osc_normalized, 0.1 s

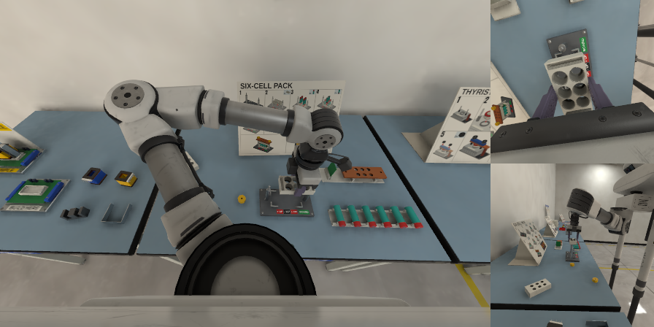R 506 -158 956, 1 -1 -100, -100 2 -1, 52. Base. Head 0 53. Camera 244 0 1411, 60 0 -80, 0 -100 0

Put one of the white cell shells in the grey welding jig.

[0.007, 0.010, -0.019, 0.000, 0.000, 0.000, 0.24, 0.000, 0.000, 0.000, 0.000, 0.000]
